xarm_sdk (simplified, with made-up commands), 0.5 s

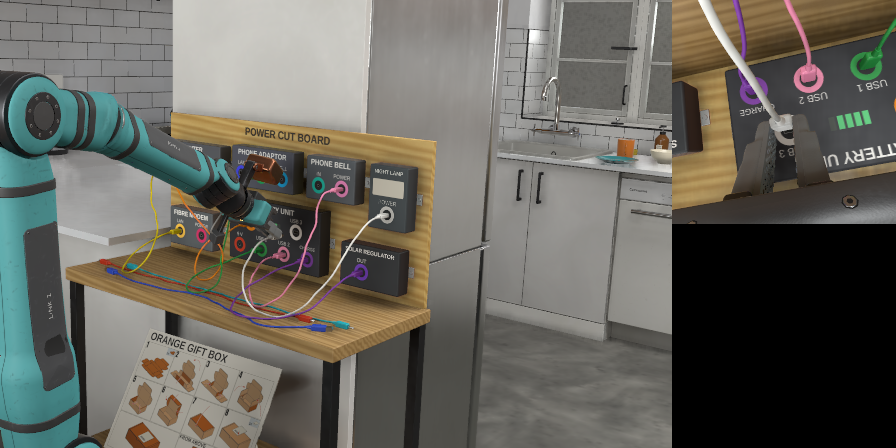R 681 193 134, 81 13 -58, -16 99 0, 16. Camera -525 -1259 545, 68 70 -20, 72 -69 4
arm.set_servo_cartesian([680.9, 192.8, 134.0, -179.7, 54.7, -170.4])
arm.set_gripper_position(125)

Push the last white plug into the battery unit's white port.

arm.set_servo_cartesian([686.7, 192.6, 131.6, -179.5, 55.1, -171.2])
arm.set_gripper_position(0)
